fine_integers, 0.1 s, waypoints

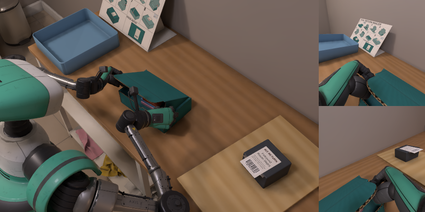R 561 -115 107, 65 38 -65, 55 -83 7, 2, tips 16 37 125, 22 57 127, 4 51 123, -12 48 121, -28 49 110. L 559 121 108, 64 -40 -66, -57 -82 -5, 4, tips 15 -36 124, 21 -57 127, 4 -52 124, -13 -47 121, -27 -50 109. Base. Camera -47 -751 1157, 43 49 -76, 69 -72 -6
56111,-11526,10730,-25753,-8291,-12092,216,1593,3669,12486,2188,5666,12723,375,5104,12343,-1226,4757,12096,-2792,4921,10965,55869,12121,10815,25628,-8359,11815,387,1531,-3576,12424,2106,-5697,12696,431,-5229,12386,-1272,-4719,12100,-2731,-5026,10949,0,0,0

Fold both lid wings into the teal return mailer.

56118,-11384,10548,-25718,-8259,-11830,108,1591,3560,12488,2189,5764,12723,378,5149,12418,-1228,4763,12095,-2792,5021,10965,55874,11856,10738,25634,-8364,11576,11,1475,-4445,12148,2067,-4465,12292,431,-5251,12396,-1272,-4727,12100,-2736,-5077,10950,12,24,-4
